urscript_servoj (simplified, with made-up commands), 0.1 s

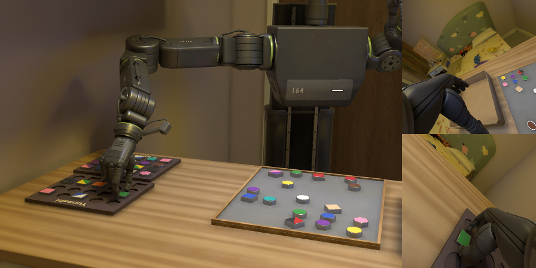R joints 100 83 -119 90 63 -42 48, 508 -541 25, 0 0 -100, 91 -42 0, 20, tips 11 17 104, 13 62 106, 5 37 55, -8 35 50, -18 34 45. L joints 145 24 -115 95 106 -72 65, 510 55 373, 0 0 -100, -100 0 0, 81, tips 13 10 103, 18 -89 104, 3 -90 105, -11 -90 102, -24 -88 86. Torso joints 620. Base. Camera 1631 -427 415, -97 5 -23, 5 100 1
right: servoj([1.7508, 1.4448, -2.0808, 1.5682, 1.0979, -0.7289, 0.8354])
right: rq_move(191)
right: set_thumb([0.011, 0.017, 0.104])
right: set_index([0.013, 0.062, 0.106])
right: set_middle([0.005, 0.037, 0.055])
right: set_ring([-0.008, 0.035, 0.050])
right: set_little([-0.018, 0.034, 0.045])
left: servoj([2.5336, 0.4192, -2.0082, 1.6662, 1.8429, -1.2522, 1.1402])
left: rq_move(0)
left: set_thumb([0.013, 0.010, 0.103])
left: set_index([0.018, -0.089, 0.104])
left: set_middle([0.003, -0.090, 0.105])
left: set_ring([-0.011, -0.090, 0.102])
left: set_little([-0.024, -0.088, 0.086])
set_torso([0.620])
set_base([0.000, 0.000, 0.0000])

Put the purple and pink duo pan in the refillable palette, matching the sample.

right: servoj([1.7763, 1.4616, -2.0596, 1.5845, 1.1212, -0.7668, 0.7938])
right: rq_move(188)
right: set_thumb([0.011, 0.016, 0.104])
right: set_index([0.013, 0.064, 0.106])
right: set_middle([0.005, 0.037, 0.060])
right: set_ring([-0.008, 0.035, 0.051])
right: set_little([-0.018, 0.034, 0.046])
